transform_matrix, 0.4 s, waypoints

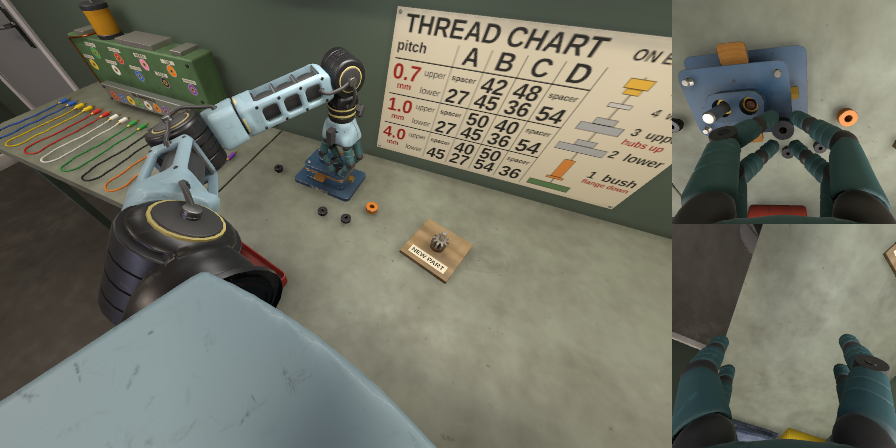R 376 -249 270, -1 0 -100, 66 75 -1, 112, tips 19 -66 131, 19 66 131, -19 66 131, -19 -66 131. L 461 418 92, 0 0 -100, 20 -98 0, 11, tips 19 14 131, 19 -13 131, -19 -13 131, -19 13 131. Base. Head 47 52. Camera 104 55 514, 42 44 -79, 73 -68 0
right matrix: -0.754 0.656 -0.015 0.376 0.656 0.754 0.005 -0.249 0.014 -0.006 -1.000 0.270; gripper: 0.112; thumb: 0.019 -0.066 0.131; index: 0.019 0.066 0.131; middle: -0.019 0.066 0.131; ring: -0.019 -0.066 0.131
left matrix: 0.979 0.204 0.000 0.461 0.204 -0.979 0.003 0.418 0.000 -0.003 -1.000 0.092; gripper: 0.011; thumb: 0.019 0.014 0.131; index: 0.019 -0.013 0.131; middle: -0.019 -0.013 0.131; ring: -0.019 0.013 0.131
base: 0.000 0.000 0.000
head: 0.816 0.916

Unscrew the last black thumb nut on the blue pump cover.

right matrix: -0.754 0.656 -0.015 0.376 0.656 0.754 0.005 -0.249 0.014 -0.006 -1.000 0.269
left matrix: 0.577 -0.816 0.000 0.462 -0.816 -0.577 0.002 0.419 -0.002 -0.001 -1.000 0.092; middle: -0.019 -0.014 0.131; ring: -0.019 0.014 0.131
